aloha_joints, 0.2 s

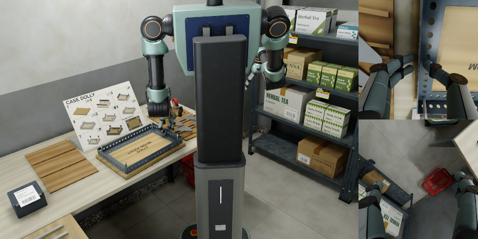R joints 20 10 90 10 -109 -90, 514 -301 221, 0 0 -100, 0 100 0, 126, tips 0 -75 146, 12 74 147, -12 74 147. L joints -12 1 95 1 -83 -47, 347 246 46, 0 0 -100, -68 73 0, 16, tips 0 17 145, 12 -16 146, -12 -16 146. Torso joints 917. Base. Camera -1157 120 895, 89 3 -46, 0 -100 -6
[-0.203, 0.022, 1.658, 0.017, -1.449, -0.816, 0.12, 0.000, 0.017, 0.145, 0.012, -0.016, 0.146, -0.012, -0.016, 0.146, 0.344, 0.179, 1.564, 0.179, -1.908, -1.572, 1.00, 0.000, -0.075, 0.146, 0.012, 0.074, 0.147, -0.012, 0.074, 0.147, 0.917, 0.000, 0.000, 0.000]

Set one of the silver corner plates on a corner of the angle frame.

[-0.207, 0.022, 1.678, 0.017, -1.465, -0.815, 0.13, 0.000, 0.017, 0.145, 0.012, -0.016, 0.146, -0.012, -0.016, 0.146, 0.344, 0.180, 1.564, 0.180, -1.908, -1.572, 1.00, 0.000, -0.075, 0.146, 0.012, 0.074, 0.147, -0.012, 0.074, 0.147, 0.917, 0.000, 0.000, 0.000]
